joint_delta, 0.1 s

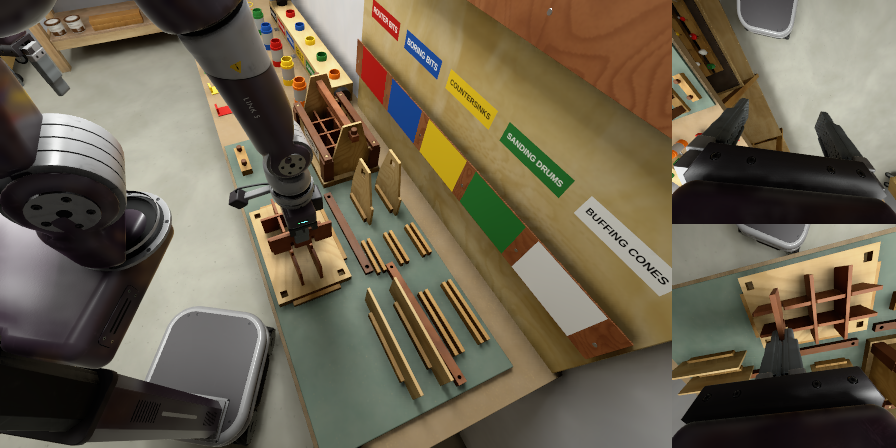R joints 60 -4 64 106 0 14 1, 181 -400 153, 0 0 -100, 88 48 0, 5. L joints -3 11 9 121 0 39 3, 375 174 301, 0 0 -100, 0 100 0, 94. Torso joints 818. Base. Camera -134 -513 679, 55 7 -83, 13 -99 0

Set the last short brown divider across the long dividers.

R503511514497518478464495 L501500500500501500499500 B500500500
